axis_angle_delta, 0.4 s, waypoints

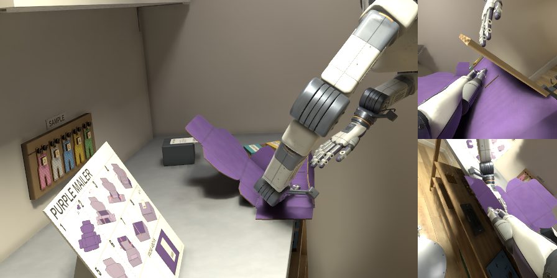R 185 -55 832, 6 4 -100, 83 55 7, 30, tips 55 104 74, 27 143 97, 3 154 101, -17 145 97, -40 123 85. L 372 72 748, 7 -43 -90, 6 90 -43, 29, tips 54 -104 74, 26 -143 97, 3 -152 103, -18 -145 98, -40 -122 85. Base. Camera 248 1558 1335, 21 -95 -23, -98 -19 -8

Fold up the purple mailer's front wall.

right position: -2.9 0.0 -1.3; rotation: 0.97 0.19 -0.15 2.6; gripper: 3.0; thumb: 0.0 0.0 0.0; middle: 0.1 -0.1 0.1; ring: 0.0 -0.1 0.2; little: 0.0 -0.1 0.1
left position: 0.2 0.4 -1.4; rotation: 0.89 -0.44 0.13 3.4; gripper: 2.9; thumb: -0.6 0.3 0.7; index: 0.1 0.4 0.5; middle: 0.4 0.1 -0.3; ring: 0.0 0.0 0.0
